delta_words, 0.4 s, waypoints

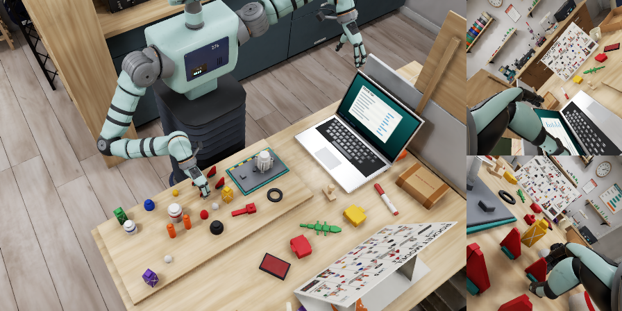R -132 1212 748, 7 99 -12, 54 -14 -83, 24, tips 13 19 105, 18 56 105, 3 56 105. L 366 849 1045, 0 100 0, -56 0 83, 81, tips 13 10 103, 18 -89 104, 3 -90 105. Base. Camera 1254, -2 80 60, 100 2 0

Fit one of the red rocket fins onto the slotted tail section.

R down 1 tipaway 0 close 15t499508500i500491500m500492500 L right 0 tipaway 0 B500500500
